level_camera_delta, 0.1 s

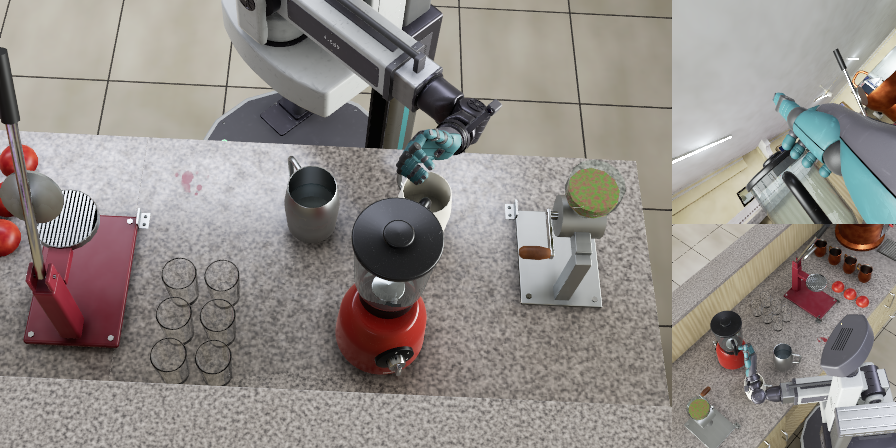R 211 1294 784, 6 -21 -98, -88 -46 5, 0, tips 65 95 80, 23 66 104, 4 68 110, -12 64 105, -30 58 92. Camera 2501, 3 88 47, 100 -3 0

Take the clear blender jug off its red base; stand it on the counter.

R495512500503510486500t500500500i500500500m500500500r500500500
